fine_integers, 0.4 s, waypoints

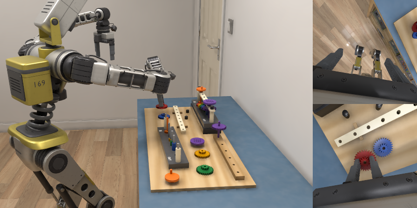R 518 -157 67, 11 -14 -98, -80 -61 -1, 25. L 387 116 290, 0 0 -100, 0 -100 0, 110. Base. Camera -598 -1260 610, 66 67 -33, 71 -70 -1
51844,-15737,6738,27382,-13574,2508,2524,38695,11581,29020,31409,25,5,11000,0,0,0

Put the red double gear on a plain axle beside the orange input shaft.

41941,-27575,12321,25154,-16977,2251,0,38679,11561,29032,31413,27,11,11000,-2,-5,3
